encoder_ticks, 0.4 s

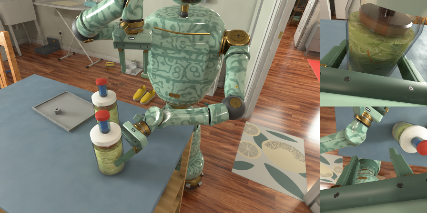R joints 114 17 -67 87 -146 156 172, 485 -64 308, 1 1 -100, 27 -96 0, 60. L joints 72 12 -87 83 -2 -50 -83, 652 -89 66, 84 -48 -23, -50 -87 0, 93. Torso joints 250. Base. Camera 1023 205 594, -77 -25 -59, -33 94 3
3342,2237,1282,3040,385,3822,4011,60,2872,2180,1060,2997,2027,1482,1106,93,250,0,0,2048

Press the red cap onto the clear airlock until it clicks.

3334,2234,1302,3063,357,3864,4005,60,2901,2132,1058,2871,2007,1570,1104,86,250,0,0,2048
